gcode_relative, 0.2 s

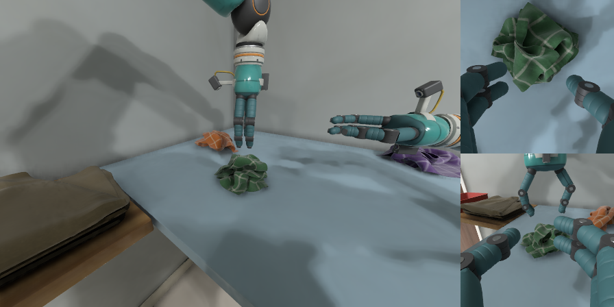R 529 -153 105, 0 100 -1, 100 0 -1, 35, tips 0 -27 145, 12 25 147, -12 25 147. L 551 41 74, 0 0 -100, 100 -1 0, 62, tips 0 40 145, 12 -39 146, -12 -39 146. Base. Head 10 22. Camera 193 16 173, 91 16 -38, 17 -98 0

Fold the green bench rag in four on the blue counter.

T1 G91 G1 X0.0 Y0.0 Z0.0 A0.0 B0.0 C0.0 S35.4
T2 G91 G1 X0.2 Y-0.1 Z-14.6 A0.0 B0.0 C0.0 S61.7
